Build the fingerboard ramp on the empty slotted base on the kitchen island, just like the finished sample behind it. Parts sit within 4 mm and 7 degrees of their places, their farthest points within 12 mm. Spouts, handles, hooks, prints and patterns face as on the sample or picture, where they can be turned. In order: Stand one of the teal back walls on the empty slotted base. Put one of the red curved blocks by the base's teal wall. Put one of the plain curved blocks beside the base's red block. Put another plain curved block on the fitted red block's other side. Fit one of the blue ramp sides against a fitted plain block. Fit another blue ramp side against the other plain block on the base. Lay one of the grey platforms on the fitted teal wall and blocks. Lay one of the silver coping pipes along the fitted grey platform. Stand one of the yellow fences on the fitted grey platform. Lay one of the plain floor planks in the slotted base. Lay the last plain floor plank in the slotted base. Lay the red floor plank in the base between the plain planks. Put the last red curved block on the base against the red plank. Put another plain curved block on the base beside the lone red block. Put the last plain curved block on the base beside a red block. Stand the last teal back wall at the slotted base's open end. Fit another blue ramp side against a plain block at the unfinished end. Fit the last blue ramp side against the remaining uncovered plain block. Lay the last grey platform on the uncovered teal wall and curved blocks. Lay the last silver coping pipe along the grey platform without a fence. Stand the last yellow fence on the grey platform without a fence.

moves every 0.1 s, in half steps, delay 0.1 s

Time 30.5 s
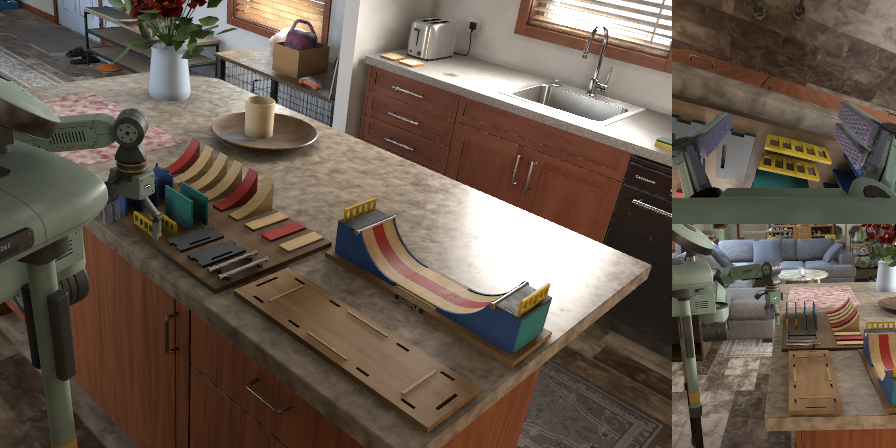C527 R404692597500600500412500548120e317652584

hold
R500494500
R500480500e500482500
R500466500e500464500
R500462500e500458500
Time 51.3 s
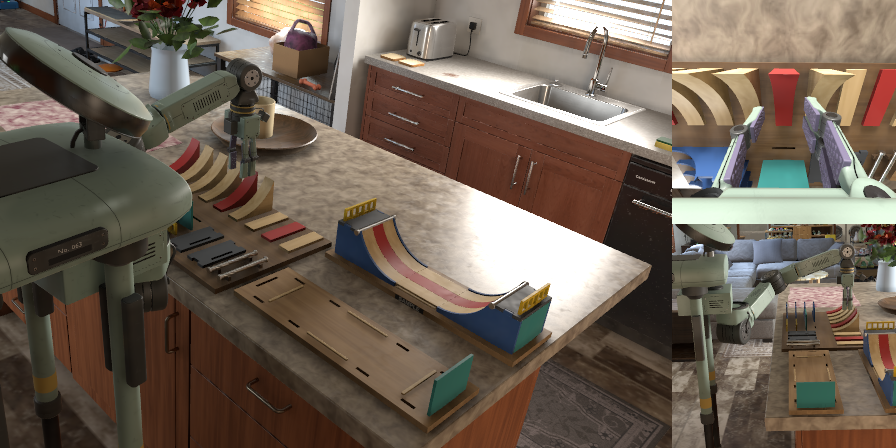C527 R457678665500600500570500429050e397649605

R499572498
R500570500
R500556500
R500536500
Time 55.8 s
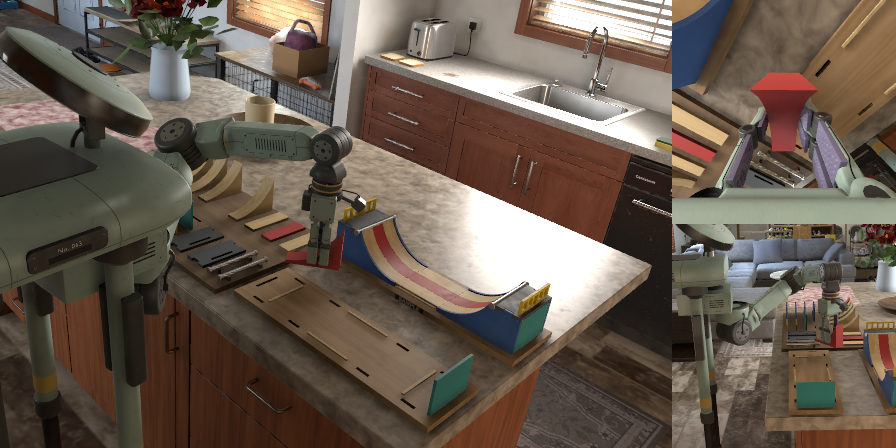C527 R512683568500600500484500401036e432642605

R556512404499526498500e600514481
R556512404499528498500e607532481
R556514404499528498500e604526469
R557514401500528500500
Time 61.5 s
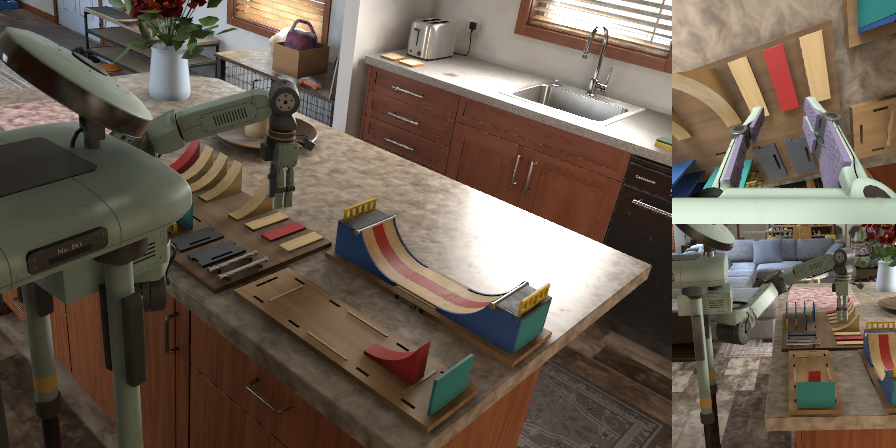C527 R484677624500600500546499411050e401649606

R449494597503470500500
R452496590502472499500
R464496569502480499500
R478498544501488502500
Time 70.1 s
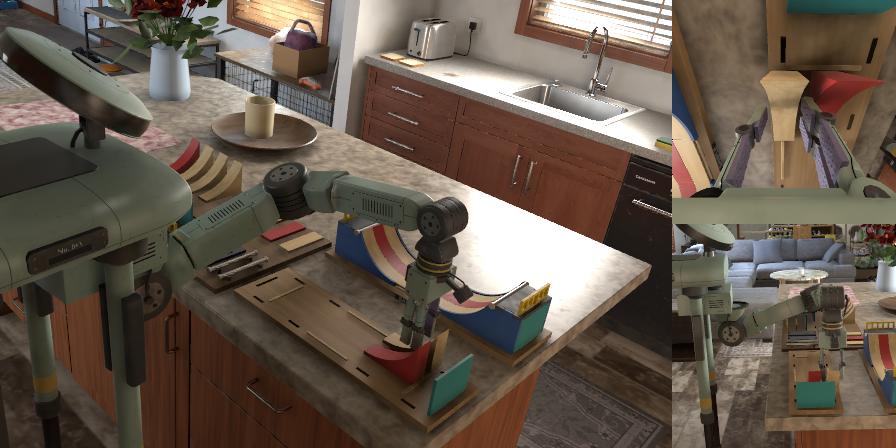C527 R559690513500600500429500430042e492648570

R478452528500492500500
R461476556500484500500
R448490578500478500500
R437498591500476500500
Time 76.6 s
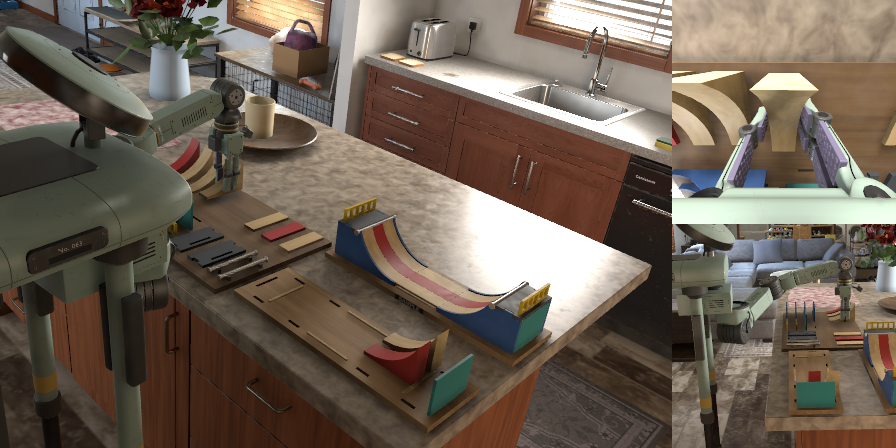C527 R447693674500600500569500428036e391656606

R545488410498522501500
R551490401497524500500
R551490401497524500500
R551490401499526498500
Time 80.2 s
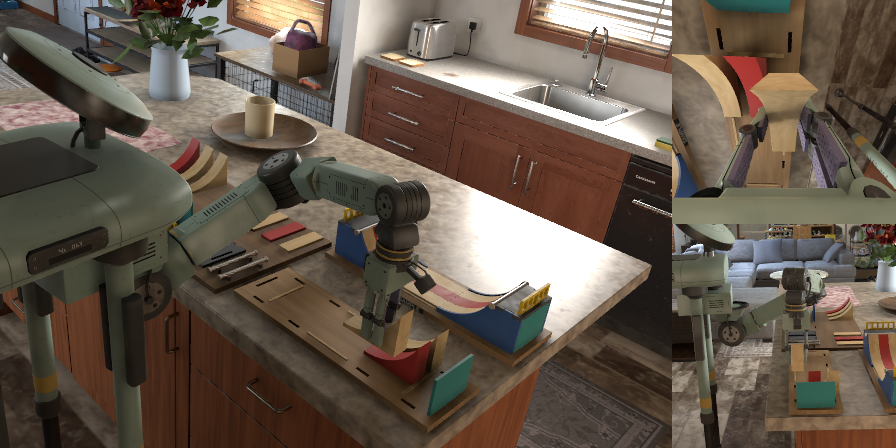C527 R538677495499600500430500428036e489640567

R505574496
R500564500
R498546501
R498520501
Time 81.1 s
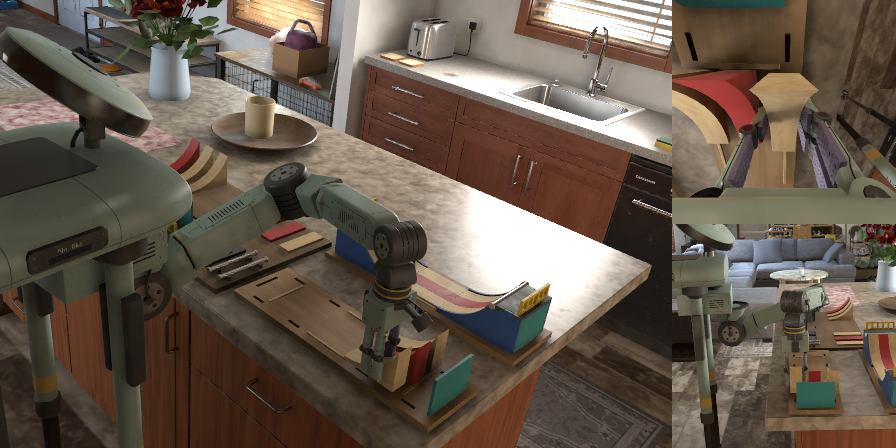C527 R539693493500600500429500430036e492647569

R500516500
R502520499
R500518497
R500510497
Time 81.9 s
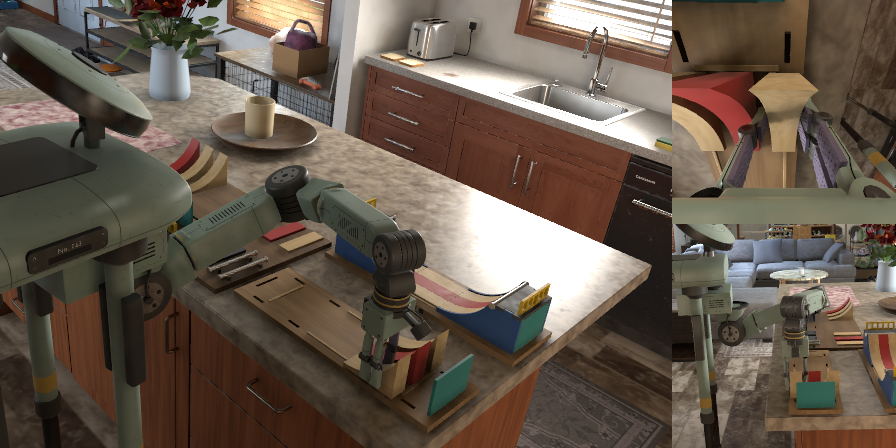C527 R539697493500600500429500430040e493649569

R500500500
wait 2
R500486500
R500468500
R500440500
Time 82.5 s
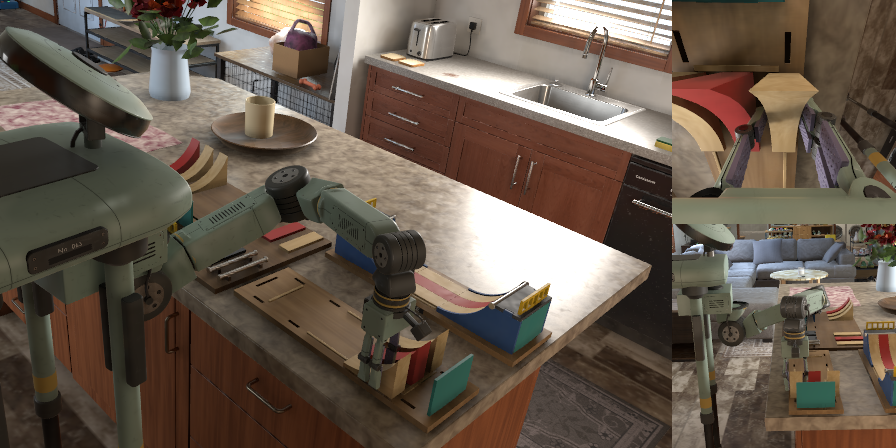C527 R539696493500600500429500430042e493648569

R498424501
R488428511
R477450527500500500479
R461474551
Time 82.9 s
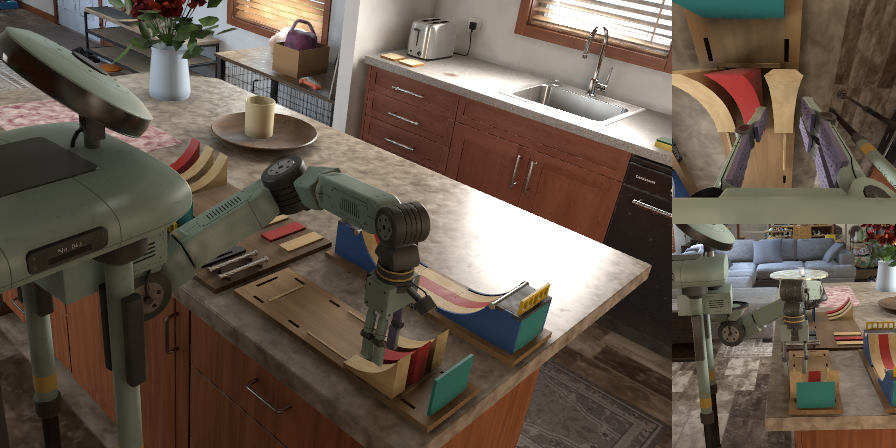C527 R539684493501600500429500430042e491643567

R446488572
R434496586e442512580
R432498587
R432500587
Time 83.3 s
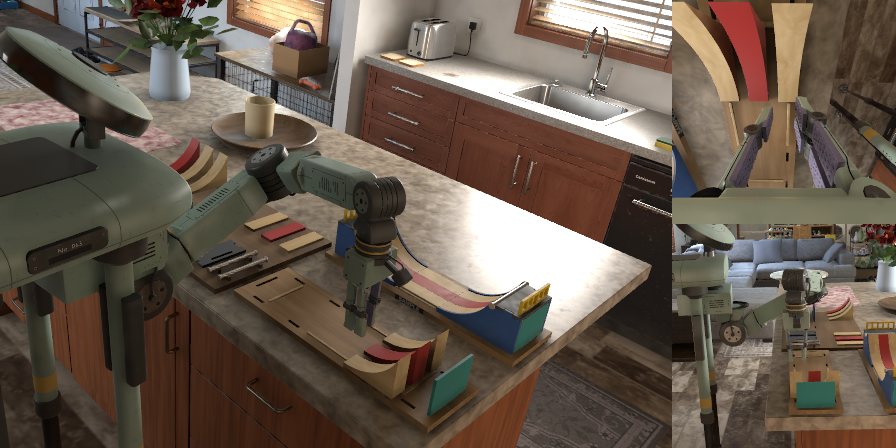C527 R528679507501600500429501430024e481642580

R430498591
R430498591
R431498588
R429498589e401516555
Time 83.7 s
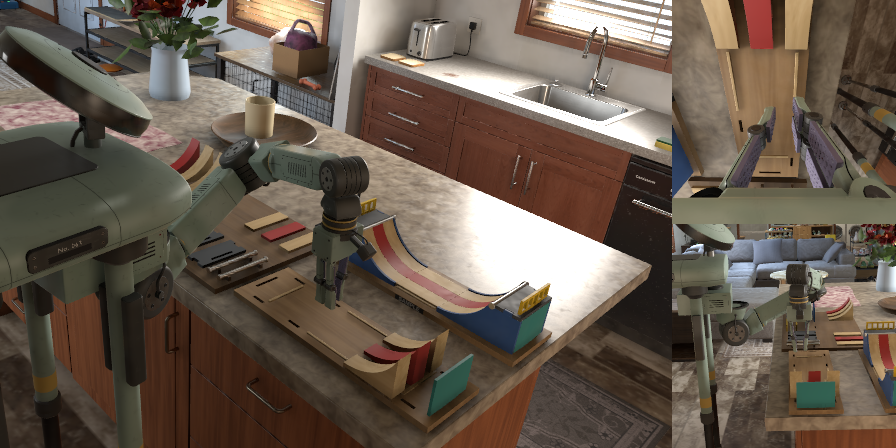C527 R516678523502600500429501430021e465646596

R429498592e388506547
R429498589e378498537
R430498591e368494527
R430498591e365492515
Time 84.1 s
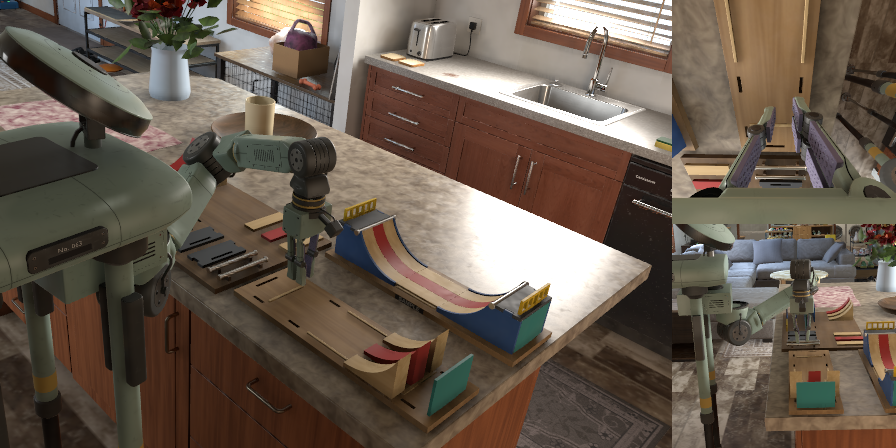C527 R500678544501600500429501430021e442648606

R429496592e361492503
R429496589e366496494
R429496589e371498483
R430498591e377498474
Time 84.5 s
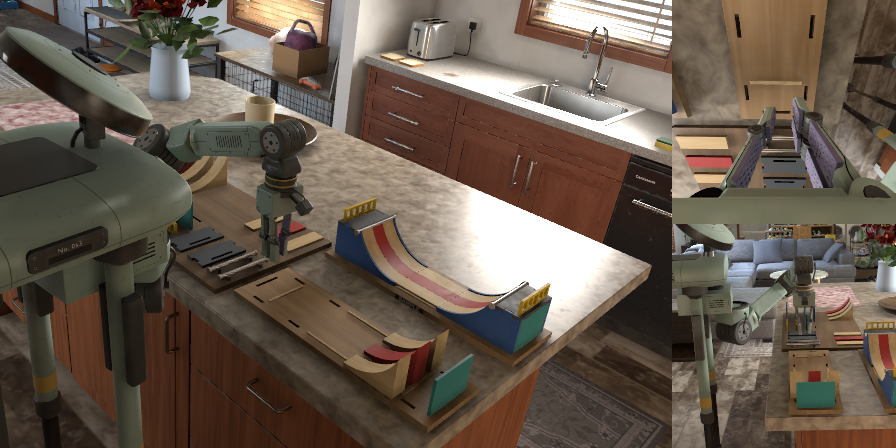C527 R485677562501600500429501430021e414648608

R432498590e386498467
R430498591501500502500e395494458
R431496588e404494454
R430496591e415500455
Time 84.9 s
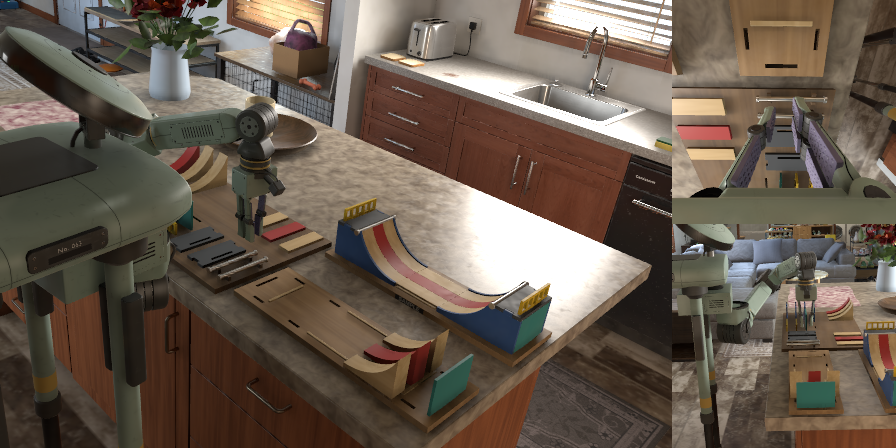C527 R471676581501600499429500430021e389648602

R430496591501500502500e427498454
R432498590e437494454
R432496590e443484450
R432496590e456492460
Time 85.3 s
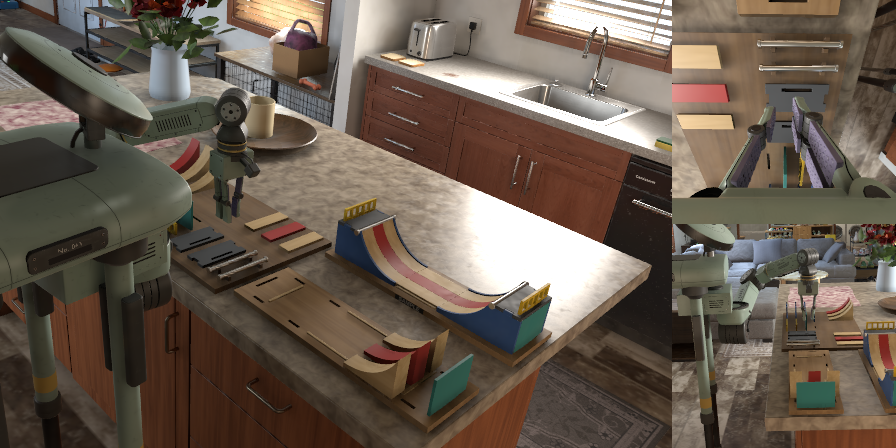C527 R456676600500600499429500430021e372648593

R430496591e467506475
R432498590e474496475
R432498590e481494477
R432496590e487504489
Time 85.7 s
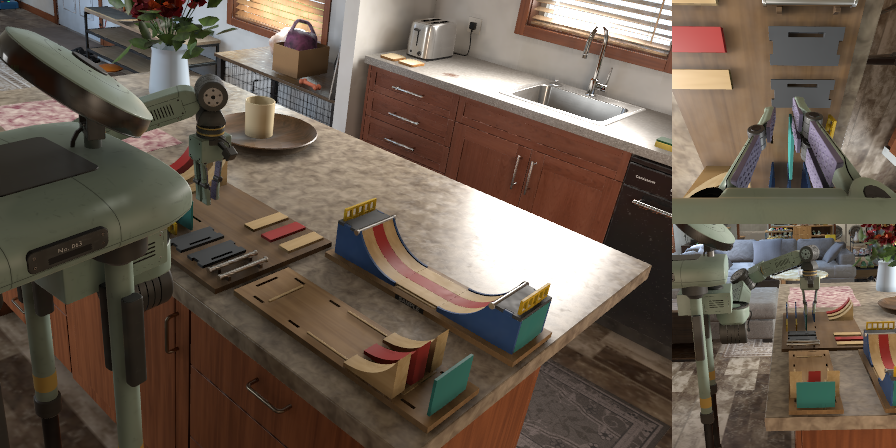C527 R442675618500600499429500430021e364647586

R432496590e494508499
R431498592e498486491
R433498591e505482494
R435496590
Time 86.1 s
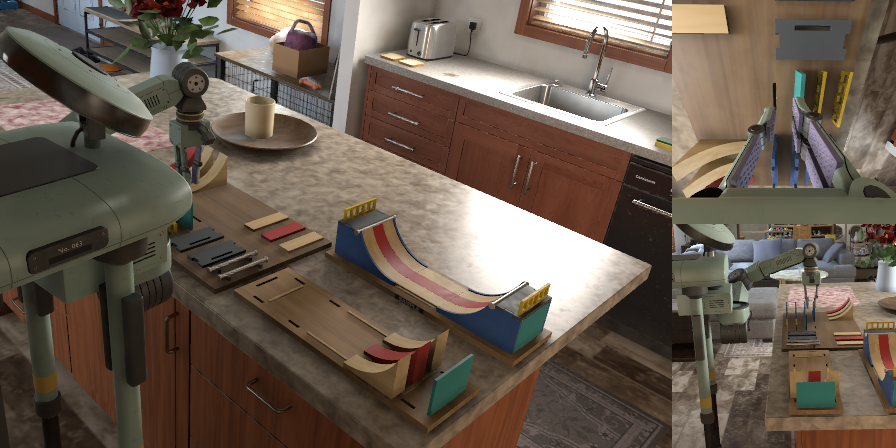C527 R427675637500600499429500430021e363647584

R435496590
R437496586
R444498576
R457498559
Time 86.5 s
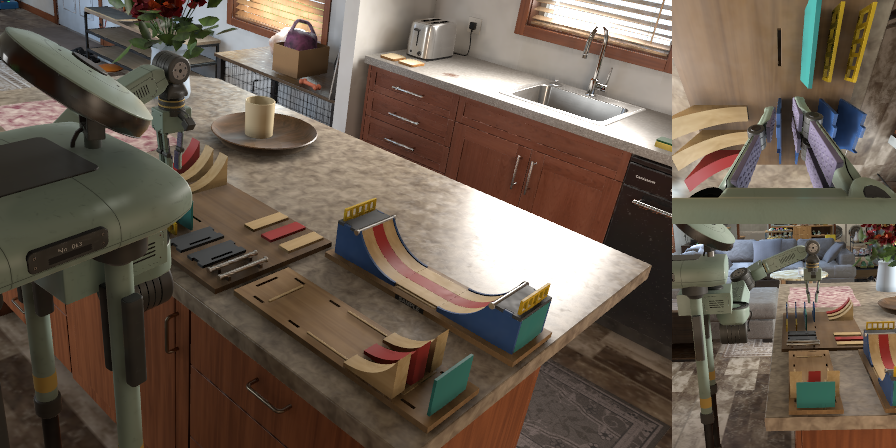C527 R413674655501600499429500430021e366647586

R475500541
R491500522
hold
hold
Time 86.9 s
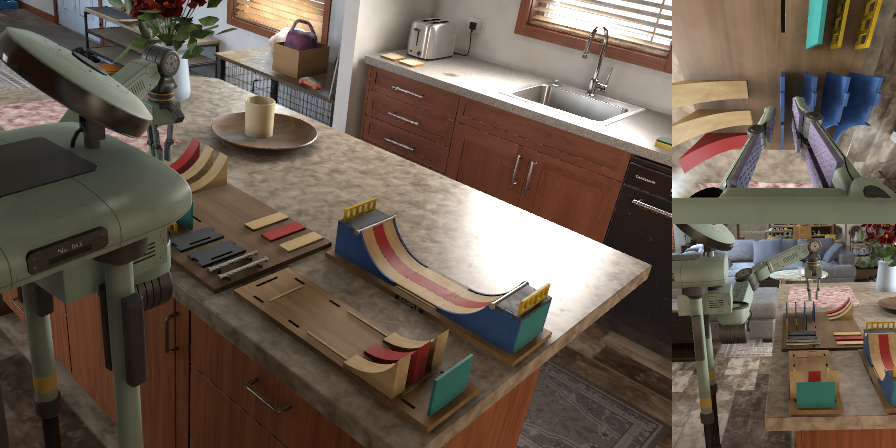C527 R407674664500600499429500430021e369647590

hold
R500514500
R500530500
R500554500
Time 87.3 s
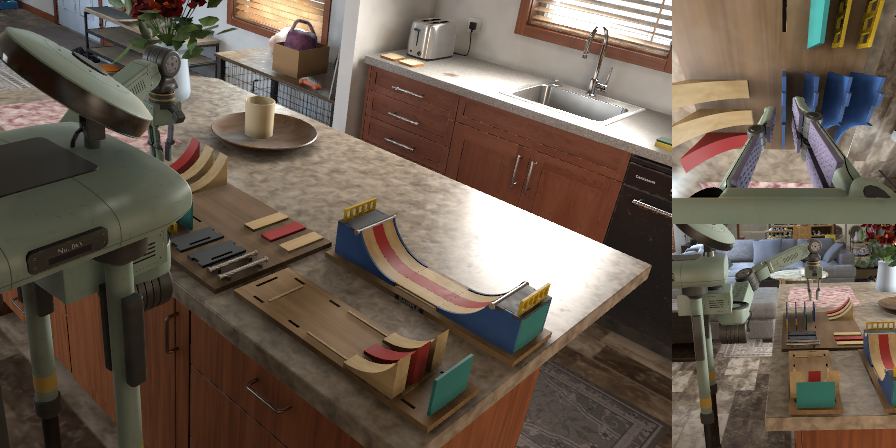C527 R407674664500600500429500430021e369648589

R500566500
R500562500
R500542500
R500522500
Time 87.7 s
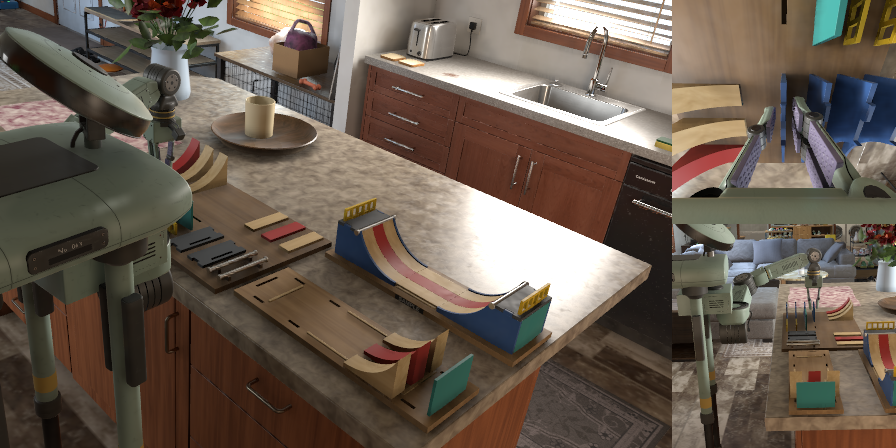C527 R407686664500600500429500430021e365654589

R500506500
hold
R500498500500500500479
hold
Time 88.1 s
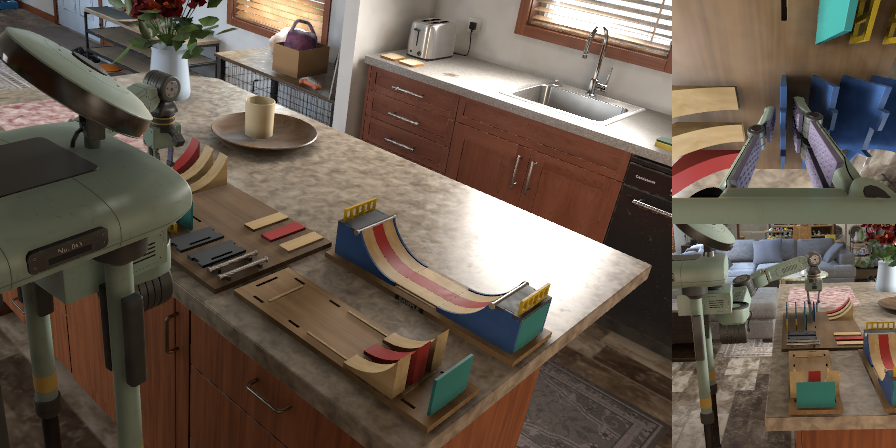C527 R407689664500600500429500430021e364655589

R500500500
hold
hold
hold
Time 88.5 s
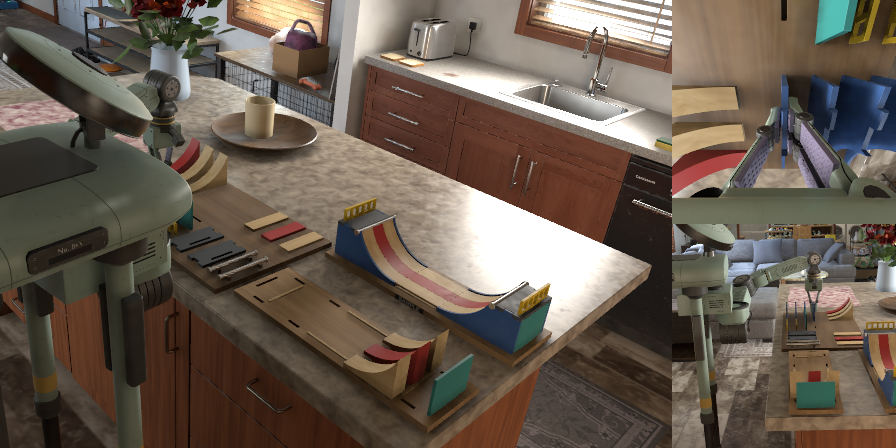C527 R407689664500600500429500430005e364655589

hold
hold
hold
hold
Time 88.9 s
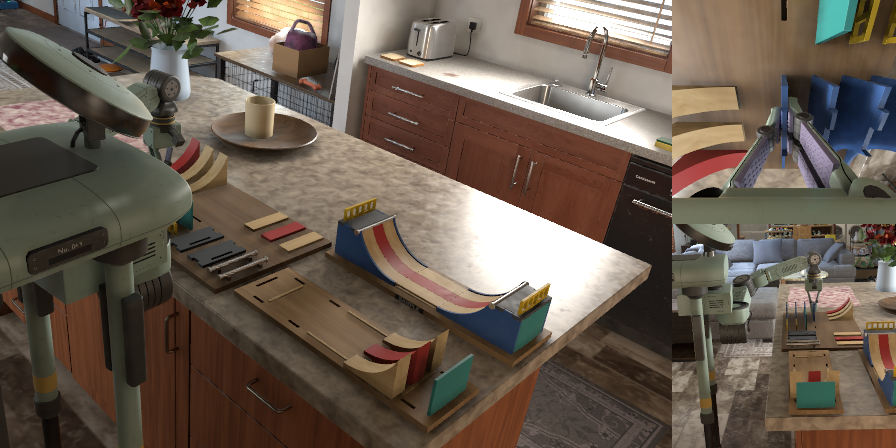C527 R407689664500600500429500430005e364655589

R500486500
R502468499
R503448498
R508438491
R527452475
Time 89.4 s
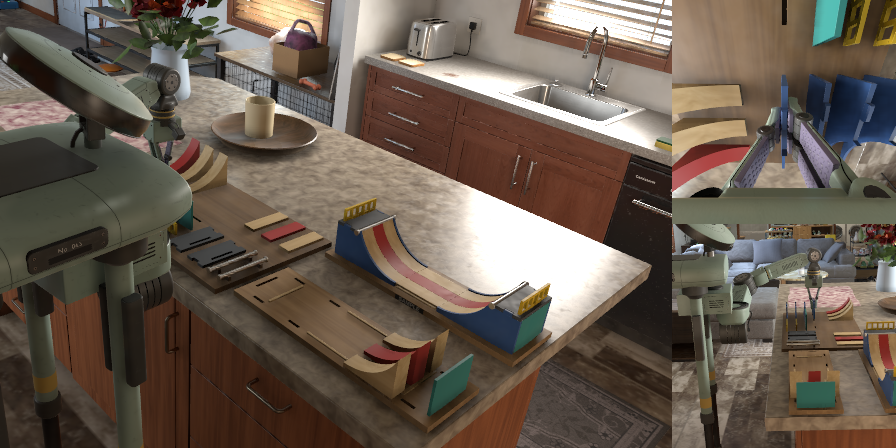C527 R407683663500600500429500430005e365652589

R546472459
R565490443
R575496433
R583498424
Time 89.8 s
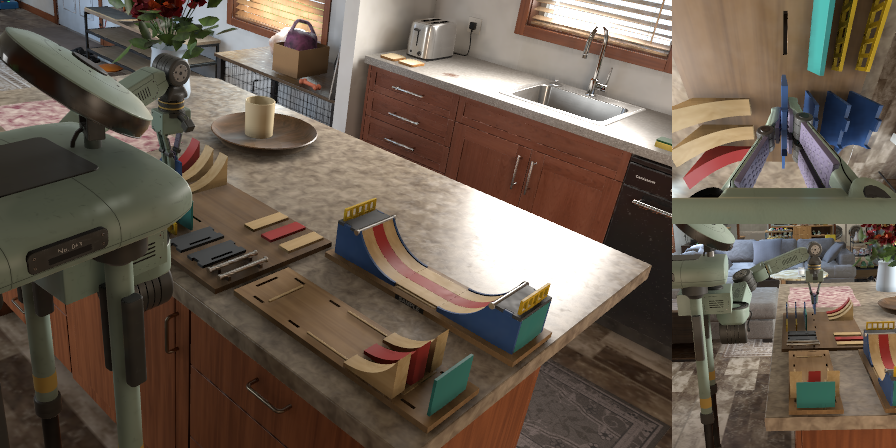C527 R415676656500600500429500430005e366648588

R586500422
R586498425
R586498425
R586498425e519492513
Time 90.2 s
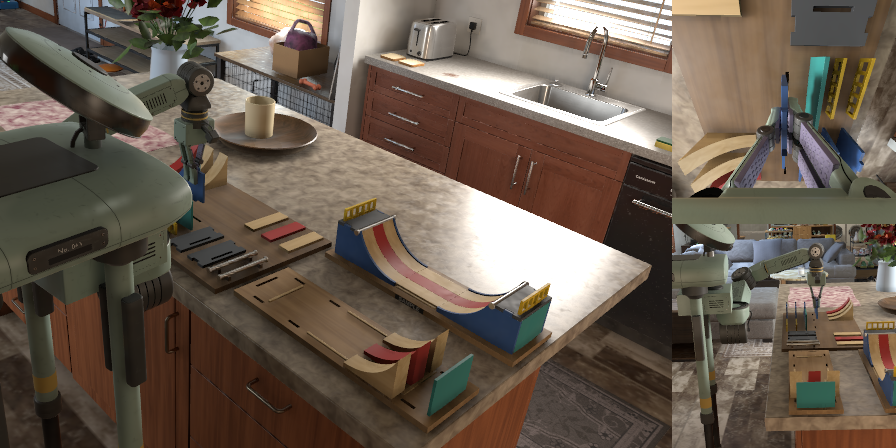C527 R430676642499600501429500430005e367646587

R586500422e526494518
R586498425e532498524
R584498426
R586498425
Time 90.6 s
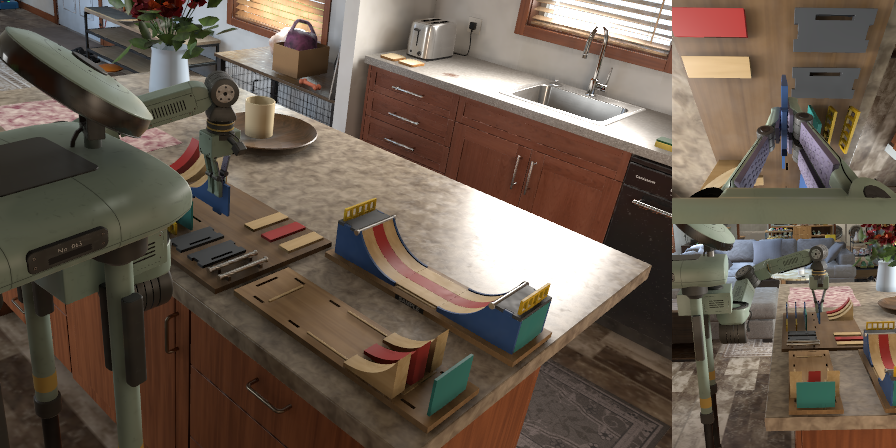C527 R450675625499600501429500430005e372644590

R585498423
R585498423
R586498425e559486526
R583498427e569496534
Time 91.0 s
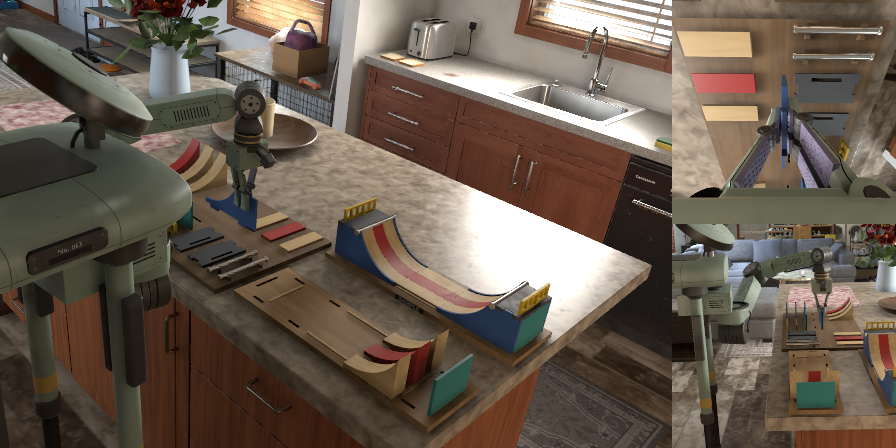C527 R467675609499600500429500430005e382639594

R583498427e577506538
R583498427e585506535
R584498426e588498525
R584498426e597502523
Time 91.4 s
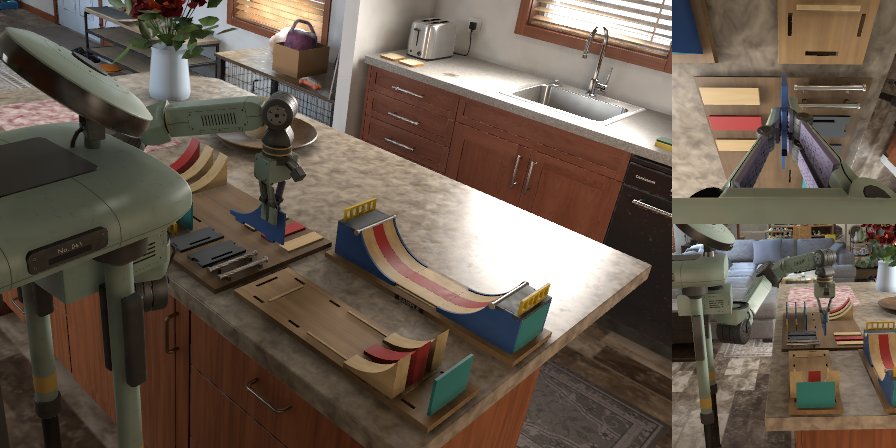C527 R485675593500600500429500430005e398639600

R584498426e598498515
R584498426500500497500e604502510
R585498423e607502504
R585498423e608500495
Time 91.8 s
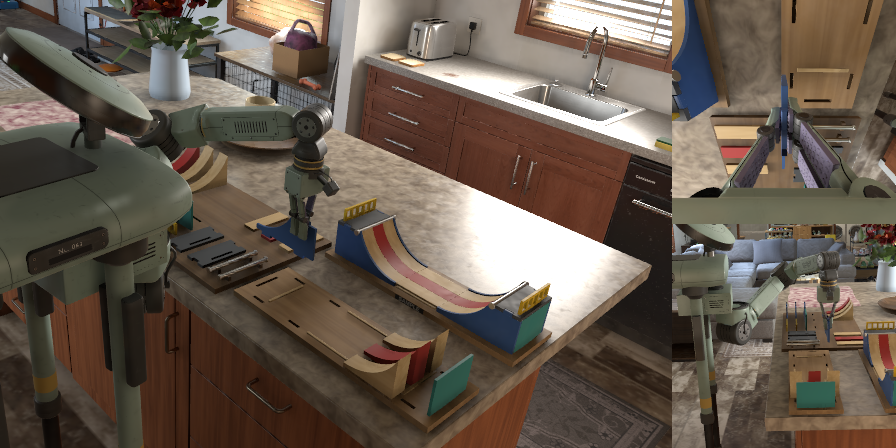C527 R502674578500600500429500430005e419638603

R584498426e613508492
R584498426e610506481
R583500424
R583498424
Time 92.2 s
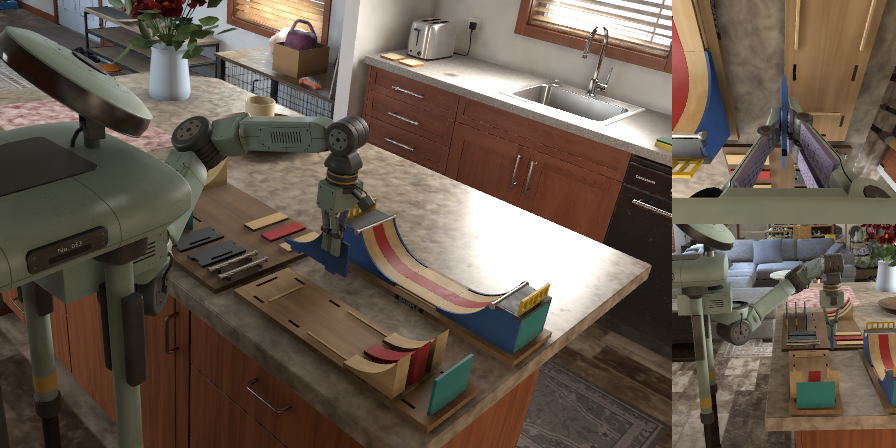C527 R519674562500600500429500430005e442639601

R583496427e602510460
R584496426e606518455
R584500426
R583498427
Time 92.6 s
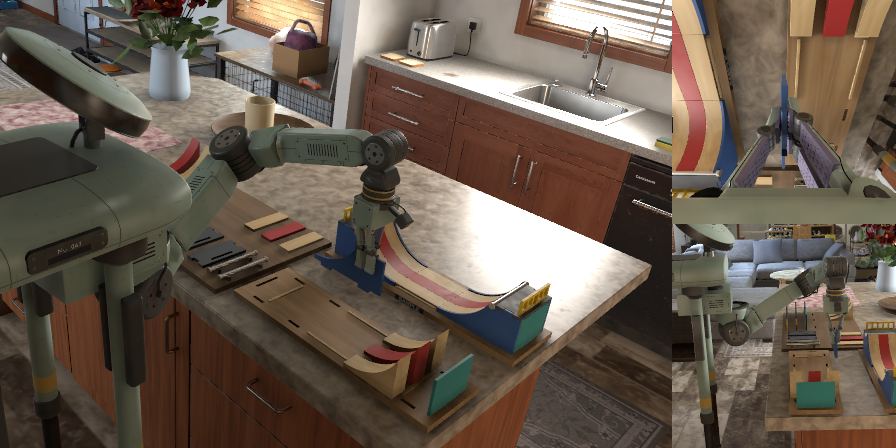C527 R537673546500600500429500430005e464640592

R583496427
R586498425
R586498425
R584496426
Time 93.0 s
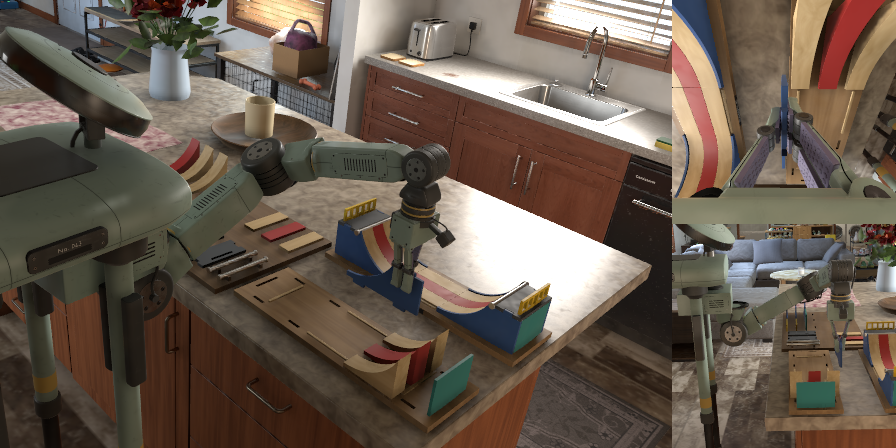C527 R551673533499600500429500430005e481639577

R584496429
R582498430
R579500432
R561512448
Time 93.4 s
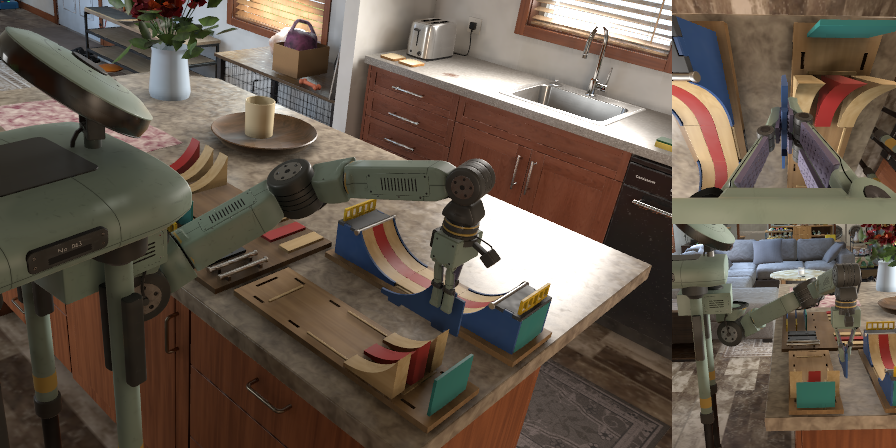C527 R571673515499600500429499430005e496641555

R542526466
R522534486
R509534496
R501522502
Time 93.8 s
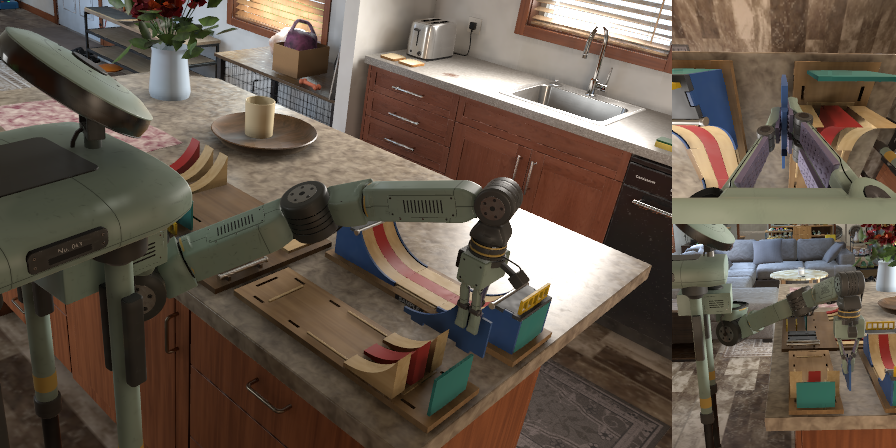C527 R580677506500600501429500430005e502645542

hold
hold
R500498500
R500500500
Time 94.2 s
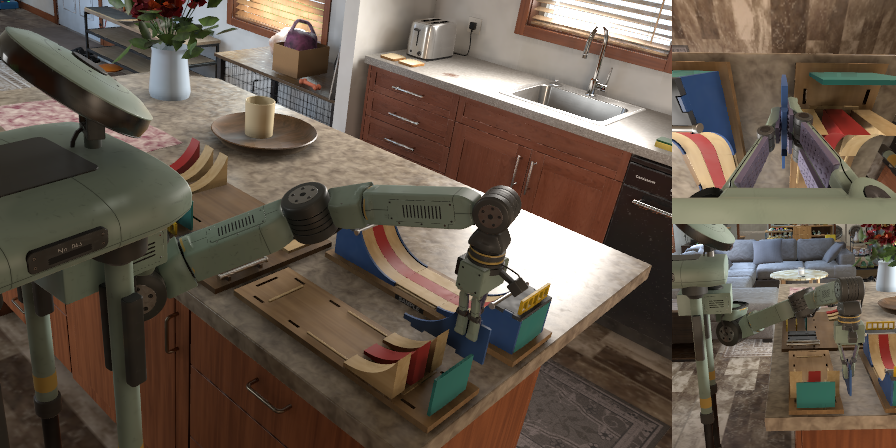C527 R580680507500600501429501430005e502646543

R495508496
R491516492
R485524486
R481526481498500501500
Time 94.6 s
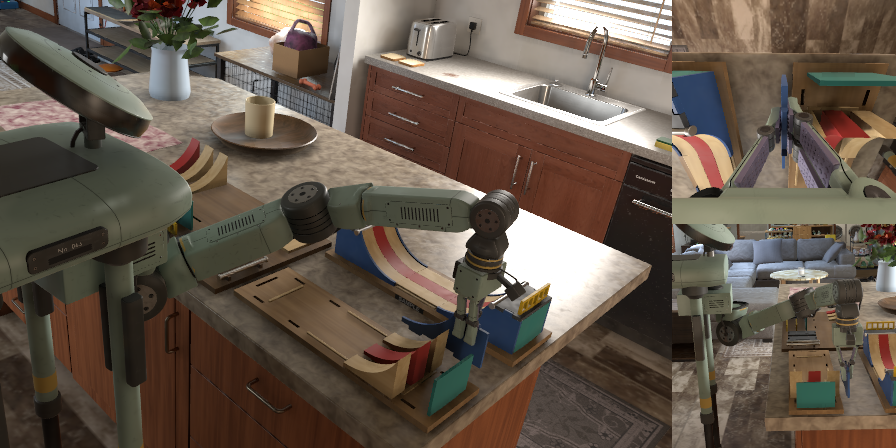C527 R579682506500600501429501430005e502646545

R477520479
R480508483
R483502483
R485500483
